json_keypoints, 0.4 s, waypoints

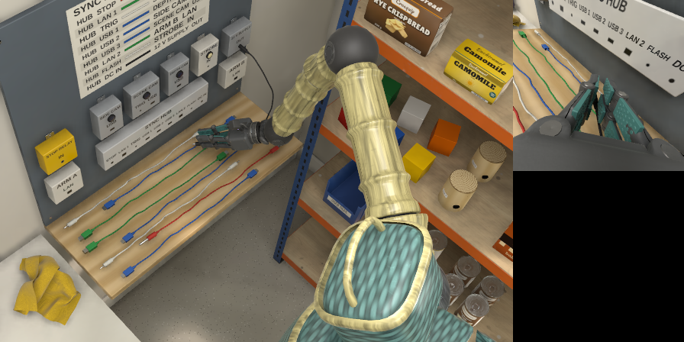R 800 -450 109, 76 47 -44, 52 -85 0, 11. Base. Camera 41 466 1696, 30 -48 -82, -76 -65 11
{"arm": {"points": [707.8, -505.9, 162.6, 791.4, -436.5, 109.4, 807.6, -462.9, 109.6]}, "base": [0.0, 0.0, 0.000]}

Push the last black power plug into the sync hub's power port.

{"arm": {"points": [708.4, -506.8, 196.9, 810.5, -471.9, 143.3, 815.3, -491.7, 143.4]}, "base": [-0.1, 0.0, -0.001]}
